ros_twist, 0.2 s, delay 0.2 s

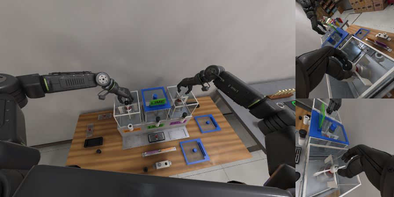R 571 -182 377, -1 1 -100, 44 90 0, 28, tips 13 19 105, 20 60 106, 6 60 105, -8 34 55, -18 33 50. L 482 168 347, -1 1 -100, -13 99 1, 32, tips 14 -17 104, 20 -62 105, 5 -61 105, -8 -33 50, -18 -33 45. Base. Head 5 52. Camera 129 7 850, 61 5 -79, 8 -100 0

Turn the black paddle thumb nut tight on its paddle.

right_twist: {linear: {x: 0.002, y: -0.004, z: -0.002}, angular: {x: 0.00, y: 0.00, z: 0.00}}
right_gripper: {position: 0.028}
right_thumb: {thumb_x: 0.000, thumb_y: 0.000, thumb_z: 0.000}
right_index: {index_x: 0.000, index_y: 0.000, index_z: 0.000}
right_middle: {middle_x: 0.000, middle_y: 0.000, middle_z: 0.000}
right_ring: {ring_x: 0.000, ring_y: 0.000, ring_z: 0.000}
right_little: {little_x: 0.000, little_y: 0.000, little_z: 0.000}
left_twist: {linear: {x: -0.004, y: -0.006, z: -0.002}, angular: {x: 0.00, y: 0.02, z: 1.28}}
left_gripper: {position: 0.033}
left_thumb: {thumb_x: -0.003, thumb_y: -0.005, thumb_z: 0.000}
left_index: {index_x: 0.000, index_y: 0.005, index_z: 0.001}
left_middle: {middle_x: 0.000, middle_y: 0.000, middle_z: 0.000}
left_ring: {ring_x: 0.000, ring_y: -0.002, ring_z: 0.014}
left_little: {little_x: 0.002, little_y: 0.000, little_z: 0.008}
cmd_vel: {linear: {x: 0.000, y: 0.000}, angular: {z: 0.00}}
head: {pan: 0.00, tilt: 0.00}
